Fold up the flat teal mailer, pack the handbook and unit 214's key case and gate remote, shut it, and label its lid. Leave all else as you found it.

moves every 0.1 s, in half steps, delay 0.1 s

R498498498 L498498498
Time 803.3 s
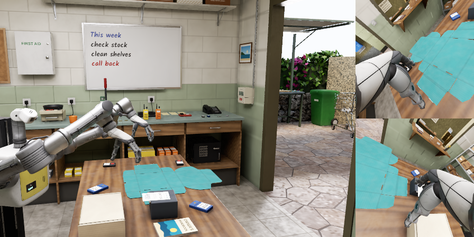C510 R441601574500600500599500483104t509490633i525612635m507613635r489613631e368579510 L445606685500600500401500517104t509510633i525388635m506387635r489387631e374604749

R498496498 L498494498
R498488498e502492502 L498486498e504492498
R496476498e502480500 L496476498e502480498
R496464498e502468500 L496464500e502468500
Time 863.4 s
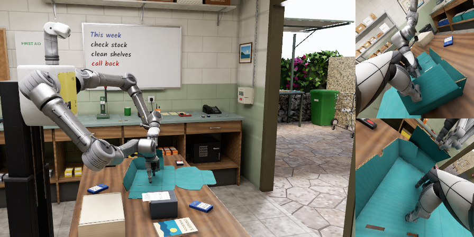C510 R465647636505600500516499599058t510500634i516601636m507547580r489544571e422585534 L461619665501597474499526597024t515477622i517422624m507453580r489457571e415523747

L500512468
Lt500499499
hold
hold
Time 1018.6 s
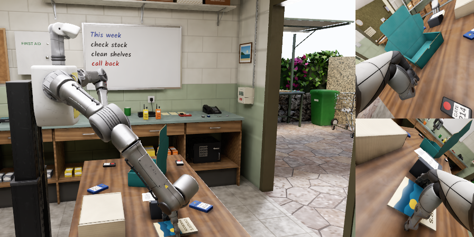C510 R495648508499600502470498595104t508484630i525618632m506617633r489617629e443543490 L415617690507600496415508552000t522452587i519449634m506453580r489457572e360515766

Rt501507502i500493502m500495501r500495501
Rt501506501i500494501m500495500r500495500
Ri500501500m500495501r500495500
Rt500498499m500494500r500495500
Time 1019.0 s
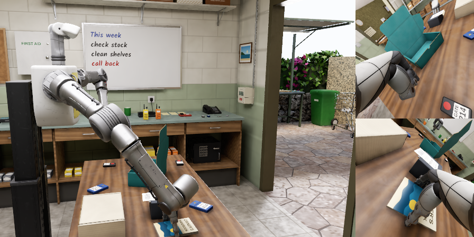C510 R495648508499600502470498595104t509491633i525610635m506611635r489611631e443543490 L415617690507600496415508552000t522452587i519449634m506453580r489457572e360515766

Rt500506502i500492501r500498501
Rt500520504i500483502m500491500r500497501
Rt501534505i500480502m500490501r500496501
Rt501539504i499481501m500490501
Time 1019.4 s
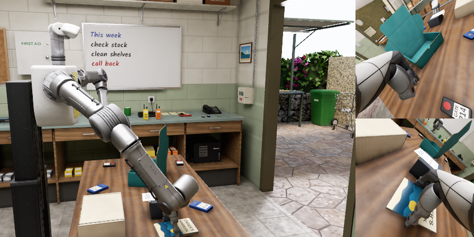C510 R495648508499600502470498595102t509489633i525607636m506607635r489608631e443543490 L415617690507600496415508552000t522452587i519449634m506453580r489457572e360515766

R498490500t501538504r500496501
R498452500t501538503r500495501e502456488
R496408502t501537503m500489500
R492384508t501536503i499480502r500496501
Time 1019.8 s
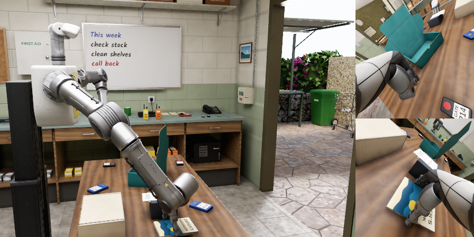C510 R495645508499600502470498595100t509492634i525607635m507608635r489608632e443539488 L415617690507600496415508552000t522452587i519449634m506453580r489457572e360515766

R482386518502502500500t501536503
R468414536502514500500t501535503
R455446554502530500500t501535503
R441472571502538502500t501535503
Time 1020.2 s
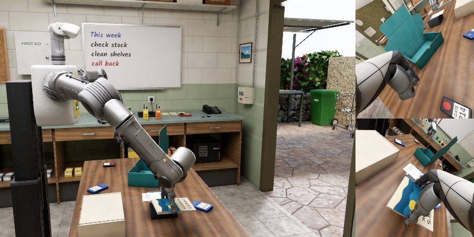C510 R492624512500600502474498596100t509492634i525607635m507608635r489608632e437520480 L415617690507600496415508552000t522452587i519449634m506453580r489457572e360515766

R433486581502540502500t501535503
R429494587502540500500t501535503
R429494587502540500500t501535503
R429494587502540500500t501535503
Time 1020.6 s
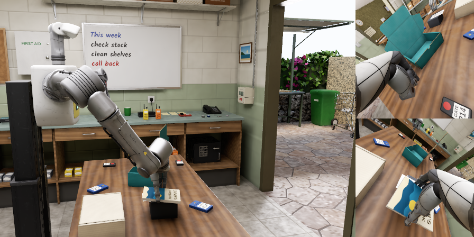C510 R479621528500600502501498600100t509492634i525607635m507608635r489608632e427511473 L415617690507600496415508552000t522452587i519449634m506453580r489457572e360514766

R429494587502540500500t501535503
R429494587502540500500t501535503m499488500
R429494587502540500500t501535503
R431494587500540498500t502535503
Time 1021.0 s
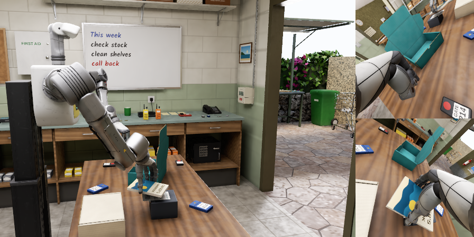C510 R464620546500600502530498595100t509492634i525607635m507608635r489608632e422510470 L415617690507600496415508552000t522452587i519449634m506453580r489457572e360514766

R431494587500540498500t502535503
R435496587502540500500t502535503
R445496587502540500500t502536503
R463496592500540500500t502536503
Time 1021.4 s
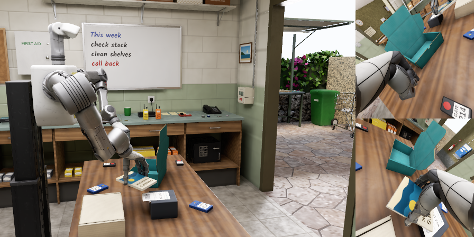C510 R450619563501600502557498582100t509491633i525607635m507608635r489608632e424519471 L415617690507600496415508552000t522452587i519449634m506453580r489457572e360514766

R483498596500538498500t502535503
R503500602500538498500t502535503
R517502606500540498500t502535503
R523502608498540498500t502536503
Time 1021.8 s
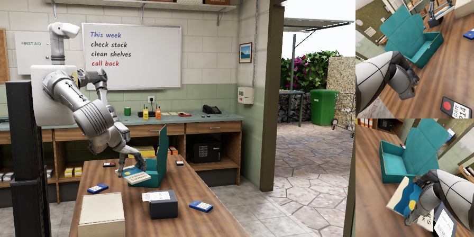C510 R446619583501600502578498562100t509491633i525607635m507608635r489608632e435542483 L415617690507600496415508552000t522452587i519449634m506453580r489457572e361515766

R525500608498540498500t502536503e569596635
R525500608500540498500t502535503e558584643
R525500608500538498500t502535503e542576646
R525502606498538498500t502535503e530568648
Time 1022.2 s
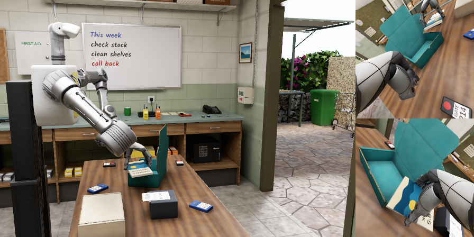C510 R450620606501600502593498537100t509491633i525607635m507608635r489608632e448563510 L415617690507600496415508552000t522452587i519449634m506453580r489457572e360514766

R525500606498540498500t502536503e520558650
R525500606500540498500t502536503e508548648
R525502606500540498500t502535503e497538642
R523512596500536498500t502535503r501497500e489530628
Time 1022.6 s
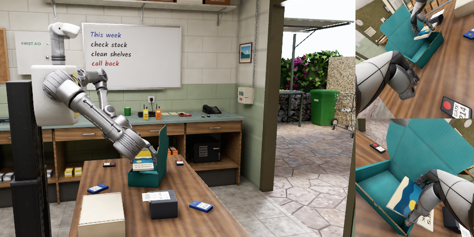C510 R455620628501600500600499509100t509492633i525607635m507608635r489608632e452576540 L415617690507600496415508552000t522452587i519449634m506453580r489457572e360515766

R521520582500530498500t502536503e483522606
R513516548500518498500t502536503e489512564
R506504516t502535503r500496501
Rt502535503i498480501r500495501
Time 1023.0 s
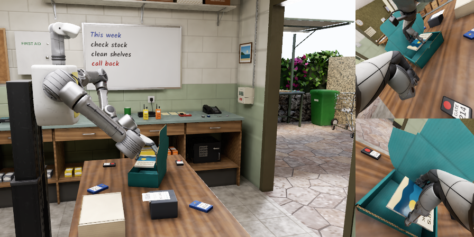C510 R459623645501600499599499488100t509492633i525607635m507608635r489608631e449581561 L415617690507600496415509552000t522452587i519449634m506453580r489457572e361514766

R502498496502500498500t502535503
Rt502535503r500496500
R498506498t502535503
R498540498t502535503m499489500
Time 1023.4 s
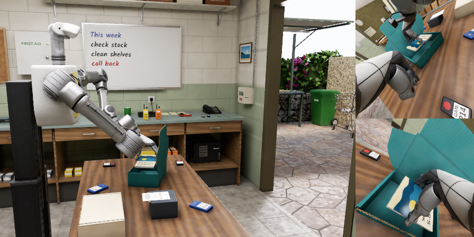C510 R459624645502600500599498487100t509491633i525606635m507607635r489607632e449581561 L415617690507600496415508552000t522452587i519449634m506453580r489457572e361515766

R500578498t502535503r500495501
R500594496t503535503e478522498
R498588496t503535503e482518502
R498564498t502535503e486512504
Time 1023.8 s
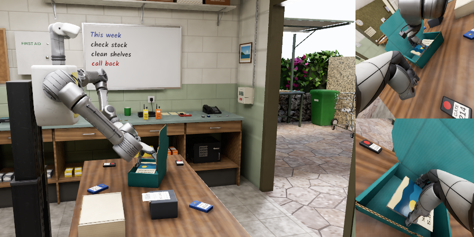C510 R459637645502600500599498487100t509491633i524606635m506607635r489607632e445585560 L415617690507600496415508552000t522452587i519449634m506453580r489457572e361514766

R498540498t502535503
R500516498t502535504r501496500
Rt502535504i499481502
Rt502535504
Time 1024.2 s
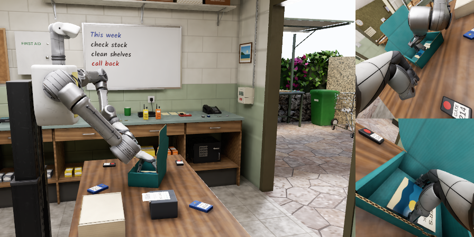C510 R459647645502600500599498487100t509491633i524606635m506607635r489608631e443587561 L415617690507600496415508552000t522452587i519449634m506453580r489457572e361514766

Rt502536504r500495501
Rt502536504r500494501
Rt502536504
R500498496t502536504
Rt502536504
Rt502536504r500495501
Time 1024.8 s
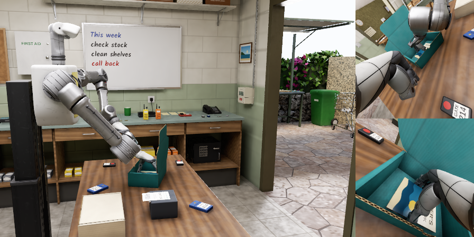C510 R459647645502600500599498487100t509490633i524606635m506607635r489607631e443587560 L415617690507600496415509552000t522452587i519449634m506453580r489457572e361514766

Rt502536504
Rt502536504
Rt502536504
Rt501518504i499491502m500495501r500497500
Rt500499500i500499500m500499500r500499500
Ri500501500m500501500r500501500
hold
Rt500501500i500501500m500502500r500502500
Rt500500499i500501500r500502500
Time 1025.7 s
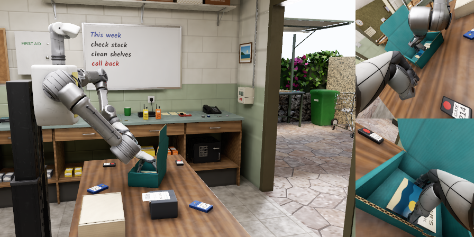C510 R460647645502600500599498487104t508488632i524608635m506608635r489608631e443587560 L415617690507600496415508552000t522452587i519449634m506453580r489457572e361514766

Rt500497498i500502500m500502500r500503500
Rt500498498i500502500r500502500
Rt500499499i500502500m500502500r500502500
Rt500501501i500504500m500504500r500503500
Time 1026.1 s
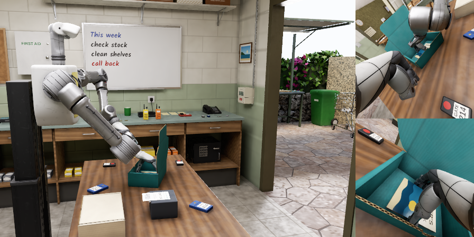C510 R459647645502600500599498487104t508486631i525610635m506610635r489611631e443587560 L415617690507600496415509552000t522452587i519449634m506453580r489457572e361514766

R498474498m500503500
R496428498i500501500
R494394494t500502501e526474502
R490384488t500502501e530470502
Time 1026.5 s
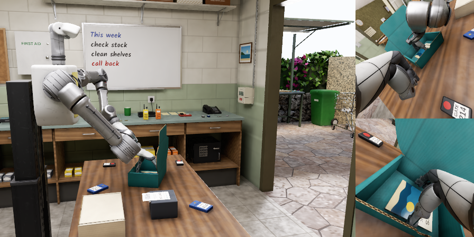C510 R459641645502600500599498487104t508487632i525613635m506613635r489614631e444586560 L415617690507600496415508552000t522452587i519449634m506453580r489457572e361514766

R488402472498492500500e530472482
R487432450498478498500e527470448
R485462428500468498500e525466412
R483482414500462498500e517462388
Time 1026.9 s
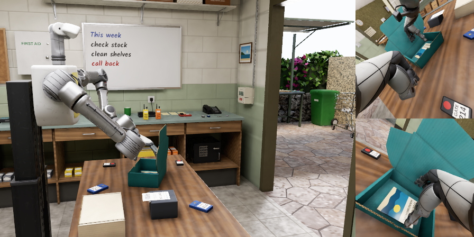C510 R457621639503600500600497494104t509489633i525613635m506613635r489614631e450580555 L415617690507600495415509552000t522452587i519449634m506453580r489457572e361515766

R481492406500460500500e509458376
R479494404500460500500e501450370
R479494406502460500500e493442368
R479494404502460498500e483432366
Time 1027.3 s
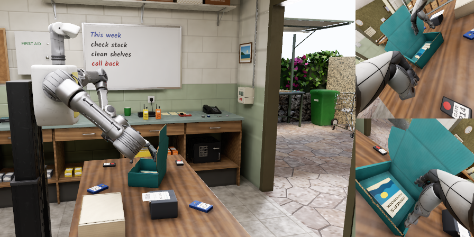C510 R454619621504600502597496522104t509489633i525613635m506613635r489614631e452571530 L415617690507600496415508552000t522452587i519449634m506453580r489457572e361515766

R481496404500460498500
R481496404500460500500
R481496404502460500500
R481496404502460500500e441400383
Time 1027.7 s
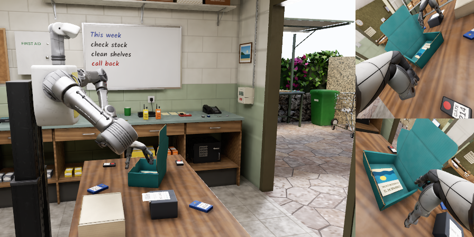C510 R451618602505600503587494549104t509489633i525613635m506613635r489614631e447556502 L415617690507600496415509552000t522452587i519449634m506453580r489457572e360514766

R481496404502460500500e435394397
R481496404502460500500e429392411
R481496404502460498500
R483496406502460498500
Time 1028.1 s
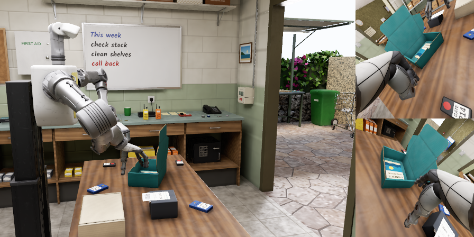C510 R447617582505600506569492572104t509489633i525613635m506613635r489614631e433535479 L415617690507600496415508552000t522452587i519449634m506453580r489457572e360515766

R509498422500470500500
R555502449498486502500
R594504473
R606504483498500504500
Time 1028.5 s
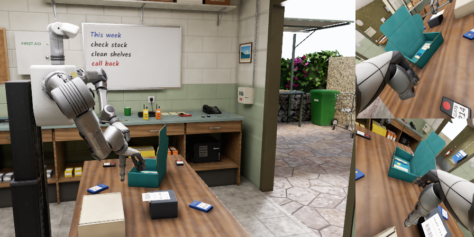C510 R450616567505600507552492585104t509489633i525613635m506613635r489614631e423520470 L415617690507600496415509552000t522452587i519449634m506453580r489457572e360515766

R606502483496502502500
R602500483496502500500
R600500483496502500500
R600502483
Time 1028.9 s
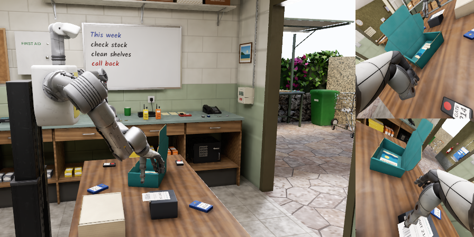C510 R472617564502600505552495585104t509489633i525613635m506613635r489614631e431516475 L415617690507600496415508552000t522452587i519449634m506453580r489457572e361515766

R602502483498502500500
R602502483498502500500
R604500483496500500500
R602500483496500500500
